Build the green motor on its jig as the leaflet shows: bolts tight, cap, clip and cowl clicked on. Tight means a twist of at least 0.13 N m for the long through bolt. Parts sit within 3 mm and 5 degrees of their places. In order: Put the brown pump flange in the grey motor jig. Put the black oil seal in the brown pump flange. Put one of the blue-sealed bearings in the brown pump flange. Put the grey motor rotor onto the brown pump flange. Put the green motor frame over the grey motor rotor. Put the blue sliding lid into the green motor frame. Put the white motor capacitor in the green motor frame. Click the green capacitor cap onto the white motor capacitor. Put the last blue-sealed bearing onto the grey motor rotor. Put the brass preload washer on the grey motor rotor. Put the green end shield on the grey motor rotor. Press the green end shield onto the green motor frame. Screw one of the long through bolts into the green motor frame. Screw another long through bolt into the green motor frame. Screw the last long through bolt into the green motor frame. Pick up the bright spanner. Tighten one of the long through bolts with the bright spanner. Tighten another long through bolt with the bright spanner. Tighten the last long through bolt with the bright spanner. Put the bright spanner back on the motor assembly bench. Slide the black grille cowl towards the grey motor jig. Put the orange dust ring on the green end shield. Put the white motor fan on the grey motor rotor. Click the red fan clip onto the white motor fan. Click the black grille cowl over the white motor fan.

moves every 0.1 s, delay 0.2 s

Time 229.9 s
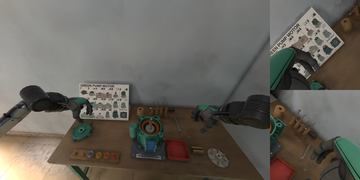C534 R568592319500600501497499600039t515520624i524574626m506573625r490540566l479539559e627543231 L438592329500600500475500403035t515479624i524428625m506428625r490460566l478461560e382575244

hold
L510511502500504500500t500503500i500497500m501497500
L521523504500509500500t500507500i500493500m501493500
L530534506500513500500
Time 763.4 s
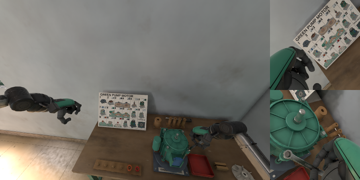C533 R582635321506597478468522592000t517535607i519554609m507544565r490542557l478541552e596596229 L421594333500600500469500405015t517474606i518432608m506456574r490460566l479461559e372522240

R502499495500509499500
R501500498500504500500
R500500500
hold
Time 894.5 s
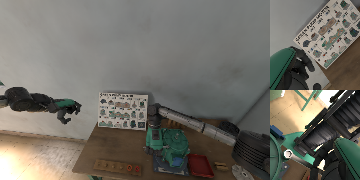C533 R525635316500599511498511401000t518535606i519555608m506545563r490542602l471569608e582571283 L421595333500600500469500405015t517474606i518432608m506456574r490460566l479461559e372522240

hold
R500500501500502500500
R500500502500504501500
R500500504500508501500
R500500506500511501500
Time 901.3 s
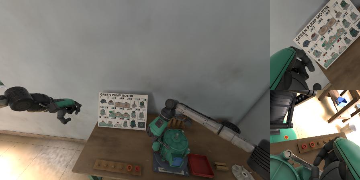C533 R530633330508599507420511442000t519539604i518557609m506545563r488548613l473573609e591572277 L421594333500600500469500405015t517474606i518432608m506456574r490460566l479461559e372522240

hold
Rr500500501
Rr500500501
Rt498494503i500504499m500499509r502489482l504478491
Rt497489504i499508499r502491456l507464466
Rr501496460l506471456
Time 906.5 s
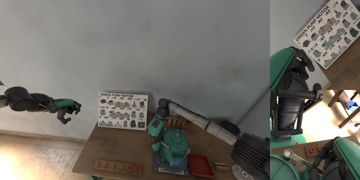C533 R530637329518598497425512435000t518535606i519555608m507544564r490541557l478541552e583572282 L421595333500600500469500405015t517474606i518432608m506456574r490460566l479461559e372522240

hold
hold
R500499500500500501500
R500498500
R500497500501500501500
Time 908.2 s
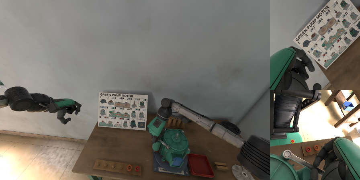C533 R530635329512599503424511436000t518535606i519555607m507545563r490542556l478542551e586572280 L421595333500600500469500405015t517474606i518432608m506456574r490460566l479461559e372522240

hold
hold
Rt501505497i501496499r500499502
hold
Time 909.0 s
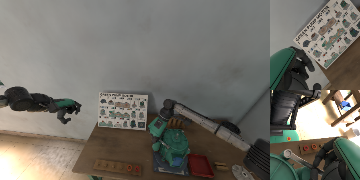C533 R530635329509599507424511436000t518534606i519555608m507545563r489541559l478542551e589573278 L421594333500600500469500405015t517474606i518432608m506456574r490460566l479461559e372522240

Rr499500502
Rr499500502
Rr499500502
Rr499500502
Rr499500502
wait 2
Rr501500502
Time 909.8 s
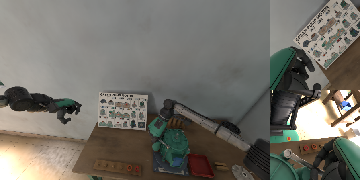C533 R530635329509599507424511436000t518534606i519555608m507545563r488540563l478542552e589573278 L421594333500600500469500405015t517474606i518432608m506456574r490460566l479461559e372522240

hold
Rr501500502
Rr499500502
Rr499500502
Rr499500502
Rr500500502
Rr500500502
Rr500500502
Rr500500502
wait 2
Rr501500502
hold
Rr500500502
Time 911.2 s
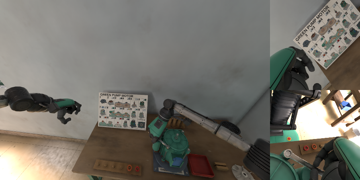C533 R530635329509599507424511436000t518534606i519555608m507545563r489540569l478542552e589573278 L421595333500600500469500405015t517474606i518432608m506456574r490460566l479461559e372522240

Rr499500503
hold
Rr499501503
Rr500501503
hold
Rr500501503
hold
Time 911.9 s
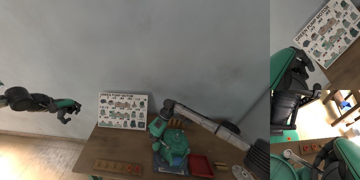C533 R530635329509599507424511436000t518534606i519555608m507545563r488541576l478542551e589573278 L421594333500600500469500405015t517474606i518432608m506456574r490460566l479461559e372522240

hold
Rr501498500
Rr500501503
hold
Rr500501503
Rr500501503
hold
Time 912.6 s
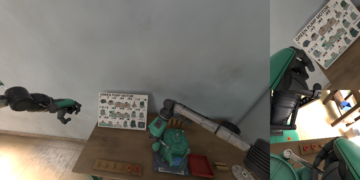C533 R530635329509599507424511436000t518534606i519555608m507545563r488542580l478542551e589573278 L421594333500600500469500405015t517474606i518432608m506456574r490460566l479461559e372522240

Rr500501503
Rr500501503
Rr500501503
Rr500502503
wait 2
Rr500498500
Rr500502503
Rr500502503
hold
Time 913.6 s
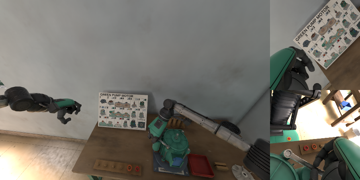C533 R530635329509599507424511436000t518534606i519555608m507545563r488544587l478542551e589573278 L421594333500600500469500405015t517474606i518432608m506456574r490460566l479461559e372522240

Rr500502503
hold
Rr500502502
Rr500502502
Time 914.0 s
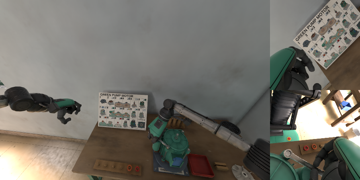C533 R530635329509599507424511436000t518534606i519555608m507545563r488547591l478542551e589573278 L421595333500600500469500405015t517474606i518432608m506456574r490460566l479461559e372522240

Rr500502502
hold
hold
Rr500498500
hold
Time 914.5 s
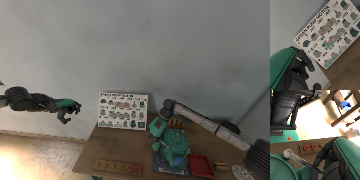C533 R530635329509599507424511436000t518534606i519555608m507545563r489549593l478542551e589573278 L421595333500600500469500405015t517474606i518432608m506456574r490460566l479461559e372522240

hold
Rr500498500
hold
Rr500498500
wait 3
Rr500498500
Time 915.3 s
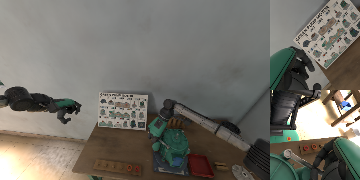C533 R530635329509599507424511436000t518534606i519555608m507545562r489544594l478542551e589573278 L421595333500600500469500405015t517474606i518432608m506456574r490460566l479461559e372522240

hold
Rr500498500
Rr500498500
Rr500498500
Rr500498500
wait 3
Rr500499501
hold
hold
Rr500500501
hold
Rr500500501
Rr500500501
hold
hold
Rr500500501
hold
Rr500500501
Rr500500501
Rr500500501
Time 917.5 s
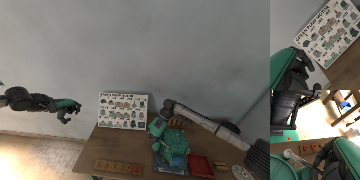C533 R530635329509599507424511436000t518534606i519555608m507545562r489541600l478542551e589573278 L421595333500600500469500405015t517474606i518432608m506456574r490460566l479461559e372522240

Rr500500501
hold
hold
hold
Rr500500501
hold
Rr500500501
Rr500501501
Rr500501501
Rr500500501
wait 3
R500500500497500498500
R500500500495500496500
R500500500496500496500
hold
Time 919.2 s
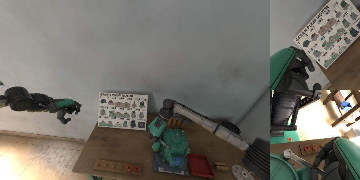C533 R530635329511599503424511436000t517534606i519555608m507545562r489542601l478542551e587573279 L421594333500600500469500405015t517474606i518432608m506456574r490460566l479461559e372522240

hold
hold
hold
R500500500
hold
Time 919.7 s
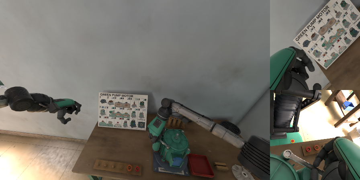C533 R530635329513599502424511436000t517534606i519555608m507545562r489541601l478542551e586573280 L421594333500600500469500405015t517474606i518432608m506456574r490460566l479461559e372522240

R500499500499500499500
R500499500
R500499500498500499500
R500500500498500498500
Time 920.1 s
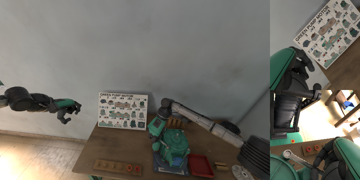C533 R530635329514599501424511436000t518534606i519554608m507545562r489541601l478542551e586572280 L421594333500600500469500405015t517474606i518432608m506456574r490460566l479461559e372522240

R500499500498500498500
hold
hold
hold
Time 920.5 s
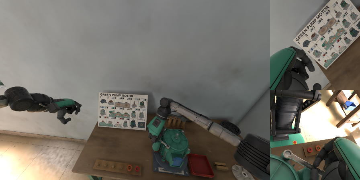C533 R530635329516599498424511436000t518534606i519554608m507545562r489541601l478542551e584572281 L421595333500600500469500405015t517474606i518432608m506456574r490460566l479461559e372522240

R500499500
hold
R500498500
R500497500499500500500
R500496500
R500496500
hold
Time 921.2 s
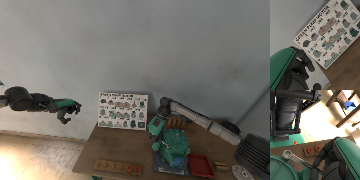C533 R530634329516599498424511436000t518534606i519554608m507545562r489541601l478542551e584572282 L421594333500600500469500405015t517474606i518432608m506456574r490460566l479461559e372522240

R500499500
hold
hold
R502487500503502501500e511494497
R506475501506504503500e521490494
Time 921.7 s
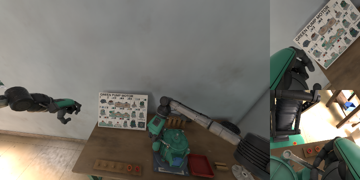C533 R530633329516599498424511436000t518534606i519554608m507545562r489541601l478542551e584572282 L421594333500600500469500405015t517474606i518432608m506456574r490460566l479461559e372522240

R513467504508508504500
R518469507507513504500
R522476510504517502500
R523484512501519501500
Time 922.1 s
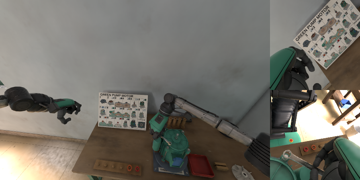C533 R533624330512599505419513443000t518534606i519554608m507545562r489541601l478542551e594568278 L421595333500600500469500405015t517474606i518432608m506456574r490460566l479461559e372522240

R524490514500520500500
R524493514500520500500
R525496513500520500500
R525497512500520500500
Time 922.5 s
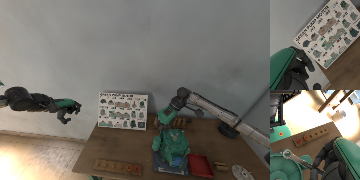C533 R542618336512599504407513467000t518534606i519554608m507545562r489541601l478542551e600566274 L421595333500600500469500405015t517474606i518432608m506456574r490460566l479461559e372522240

R525498513500520500500
R524499513500520500500
R524499513500520500500
R524500513501520500500
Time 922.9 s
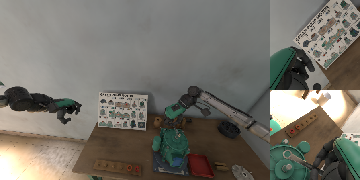C533 R552617341513599500401513494000t518534606i519554608m507545562r489541601l478542551e604565270 L421594333500600500469500405015t517474606i518432608m506456574r490460566l479461559e372522240

R525500513501520500500
R525501513500520500500
R524502513500519500500e507494495
R524502513500519500500e506495495
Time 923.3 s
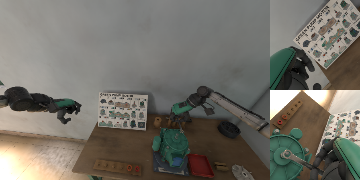C533 R562617346512599497403512522000t518534606i519554608m507545562r489541601l478542551e607564267 L421594333500600500469500405015t517474606i518432608m506456574r490460566l479461559e372522240

R525503513500520500500
R525504513500520500500
R524507512500519499500
R521509512501518500500
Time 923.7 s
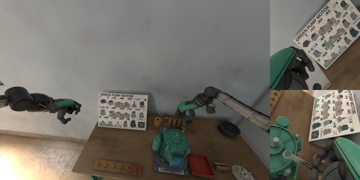C533 R572618351510599493413513547000t518534606i519554608m507545562r489541601l478542551e609563265 L421595333500600500469500405015t517474606i518432608m506456574r490460566l479461559e372522240

R517517510501515500500
R513524507500510500500
R508525504500506499500
R504521503
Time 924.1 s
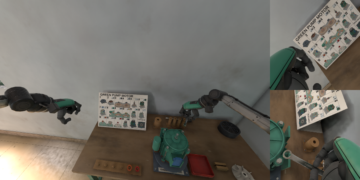C533 R580624356509599491426512566000t518534606i519554608m507545562r489541601l478542551e609565265 L421595333500600500469500405015t517474606i518432608m506456574r490460566l479461559e372522240

R502512501501502500500
hold
hold
hold
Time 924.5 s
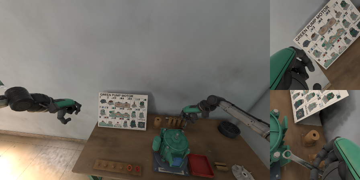C533 R582631356508599491429512569000t518534606i519554608m507545562r489541601l478542551e608567265 L421595333500600500469500405015t517474606i518432608m506456574r490460566l479461559e372522240

hold
Rr500497497
hold
hold
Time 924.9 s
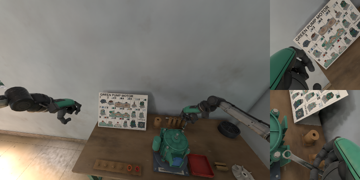C533 R582631356508599491429512570000t518534606i519554608m507545562r489541600l478542551e608567265 L421595333500600500469500405015t517474606i518432608m506456574r490460566l479461559e372522240

Rr500497497
hold
Rr500498497
Rr500498497
hold
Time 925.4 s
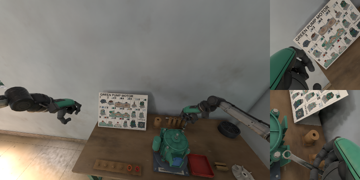C533 R582631356508599491429512569000t518534606i519554608m507545562r489537596l478542551e608567265 L421595333500600500469500405015t517474606i518432608m506456574r490460566l479461559e372522240

hold
R497501499500498500500
R495503498500496500500
R494504497499494499500
R494504496499494499500
R495504496500496500500
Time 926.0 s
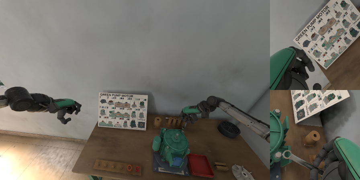C533 R581631356509599491427512568000t518534606i519554608m507545562r489535594l478542551e607567265 L421595333500600500469500405015t517474606i518432608m506456574r490460566l479461559e372522240

R496505496500498500500
R498503498500499500500
hold
hold
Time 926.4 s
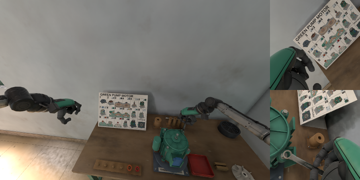C533 R579633354510599491424513563000t518534606i519554608m507545562r489535594l478542551e607568265 L421595333500600500469500405015t517474606i518432608m506456574r490460566l479461559e372522240

hold
R500497498504500496500
R499495497509500492500
R498494495512500489500
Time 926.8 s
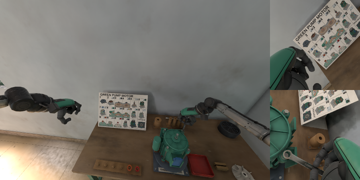C533 R579633354511599493423514563000t518534606i519554608m507545562r489535594l478542551e607568264 L421595333500600500469500405015t517474606i518432608m506456574r490460566l479461559e372522240

R498494495511500490500
R498496497507500494500
R499501499
R500503501
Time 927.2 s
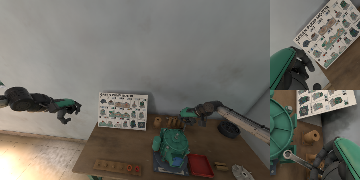C533 R578631354524597507425514565000t518534606i519554608m507545562r489535594l478542551e612566259 L421595333500600500469500405015t517474606i518432608m506456574r490460566l479461559e372522241

R501502501
R500500501
R500500501
R501499501
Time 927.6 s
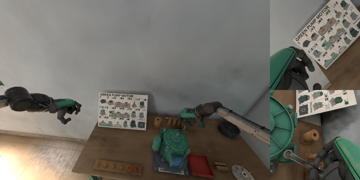C533 R579632354524597507425514565000t518535606i519554608m507545562r489535594l478542551e612566258 L421595333500600500469500405015t517474606i518432608m506456574r490460566l479461559e372522240

R501499501
R501500501499500501500
R500502501497500502500e498498506
R501503502495500503500
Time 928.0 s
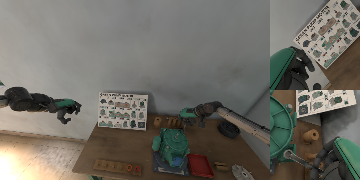C533 R579632354523597506425514565000t518535606i519554608m507545562r489535594l478542551e612567259 L421595333500600500469500405015t517474606i518432608m506456574r490460566l479461559e372522240

R501504502493500504500
R501505501493500505500
R500504501493500505500
R501504501494500504500
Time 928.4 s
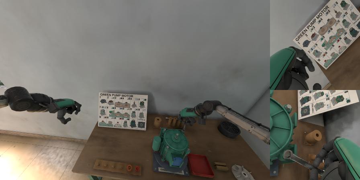C533 R579634354518598498424515563000t518535606i519554607m507545562r489535594l478542551e609567263 L421594333500600500469500405015t517474606i518432608m506456574r490460566l479461559e372522240

R500503501495500504500
R500502500496500503500
hold
hold
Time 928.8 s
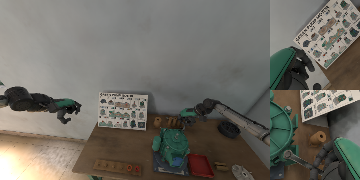C533 R579635354513599491423516562000t518535606i519554607m507545562r489535594l478542551e607567265 L421594333500600500469500405015t517474606i518432608m506456574r490460566l479461559e372522240

hold
R500499500499501499500
R500498500499501498500
R499498500497500496500
R499498500495500493500
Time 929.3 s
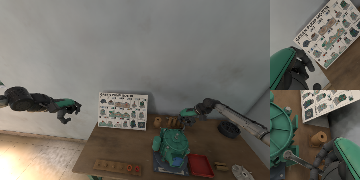C533 R579635354513598489424517562000t518535606i519554607m507545562r489535594l478542551e606567266 L421594333500600500469500405015t517474606i518432608m506456574r490460566l479461559e372522240

R499499500495500492500
R499499500496500493500
hold
R500499500
